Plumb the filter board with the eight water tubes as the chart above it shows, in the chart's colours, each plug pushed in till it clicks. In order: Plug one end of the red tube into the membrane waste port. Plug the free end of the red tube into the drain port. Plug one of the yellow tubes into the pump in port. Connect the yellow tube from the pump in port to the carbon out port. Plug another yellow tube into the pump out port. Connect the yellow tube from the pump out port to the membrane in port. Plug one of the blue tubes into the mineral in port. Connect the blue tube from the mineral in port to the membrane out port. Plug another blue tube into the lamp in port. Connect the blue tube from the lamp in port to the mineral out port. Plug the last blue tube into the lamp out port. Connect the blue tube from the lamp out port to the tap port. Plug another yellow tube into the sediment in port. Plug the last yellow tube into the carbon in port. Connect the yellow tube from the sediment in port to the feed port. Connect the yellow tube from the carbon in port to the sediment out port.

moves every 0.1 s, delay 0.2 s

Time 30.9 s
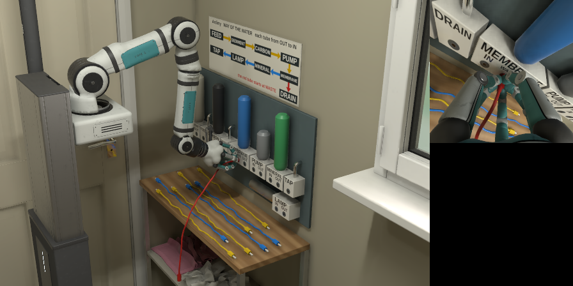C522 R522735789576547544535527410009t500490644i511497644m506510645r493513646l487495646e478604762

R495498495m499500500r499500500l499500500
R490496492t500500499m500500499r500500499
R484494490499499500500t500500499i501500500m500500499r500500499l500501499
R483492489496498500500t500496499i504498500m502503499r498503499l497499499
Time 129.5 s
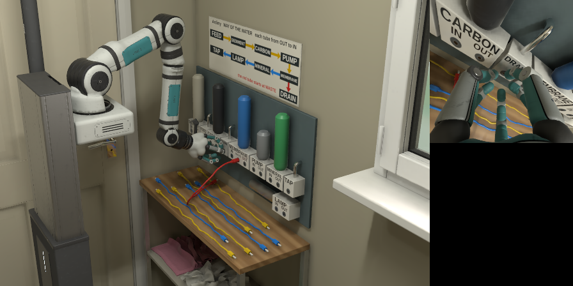C522 R508736811577546545536528411030t500477647i522493647m513519647r486519646l478493647e463605786

hold
hold
hold
R498499498t500498500i502499500m501501500r499501500l499499500
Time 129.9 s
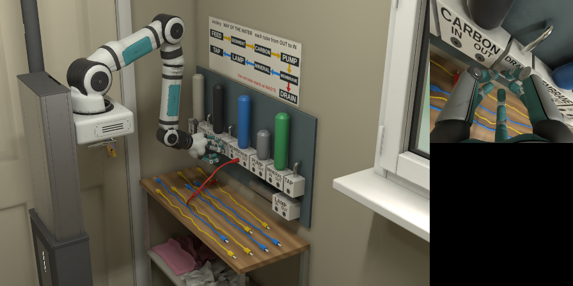C522 R508736811577546545536528411030t500477647i522493647m513519647r486519646l478493647e463605786

R495500496t500495500i505498500m503504500r497504500l496498500
R491502495
R487506495499500501500
R484511497495498504500
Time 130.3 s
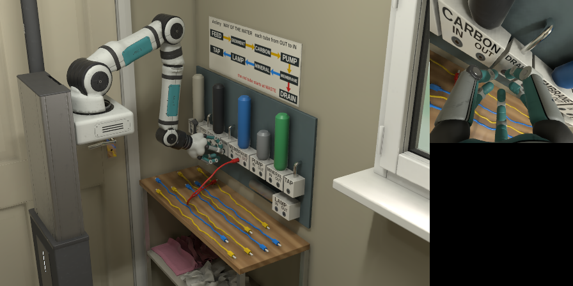C522 R507736811576546545536528411033t500475647i523493647m514520647r485520646l477492647e463606786

R483518500490496507500
R482527505485493511500
R480536510481491515500
R483540516480489516500
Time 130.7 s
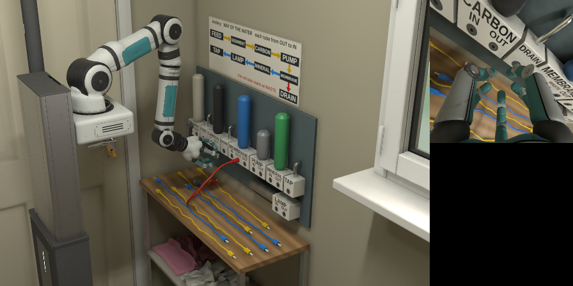C522 R501741810572554543537523410040t500472647i527492647m516523647r483523646l474491647e461607788

R487542521481488516500
R496541526483488516500
R504538528486489515500
R509530525490491512500
